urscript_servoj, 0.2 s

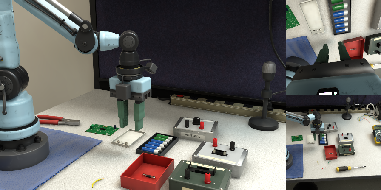R joints -29 1 128 -1 90 119, 264 146 93, 1 -1 -100, 100 1 1, 34. Camera 672 -539 421, -46 84 -30, 88 47 -1
servoj([-0.5143, 0.0128, 2.2312, -0.0118, 1.5653, 2.0784])
rq_move(163)

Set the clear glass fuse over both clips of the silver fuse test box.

servoj([-0.6988, -0.0149, 2.2671, -0.0057, 1.5689, 2.2634])
